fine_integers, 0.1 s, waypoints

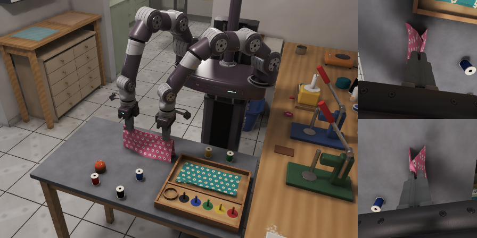R 419 -322 970, 0 1 -100, -100 2 0, 3. L 423 -141 970, 1 0 -100, 100 -1 1, 3. Base. Camera 1382 260 1783, -78 -28 -57, -36 93 3
41927,-32171,96986,-21972,22372,89,263,42292,-14052,97040,22283,22053,22,268,0,0,0

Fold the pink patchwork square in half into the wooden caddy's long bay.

42093,-29727,103356,-22005,22449,157,535,42427,-11610,103380,22350,22119,-95,580,-16,59,5
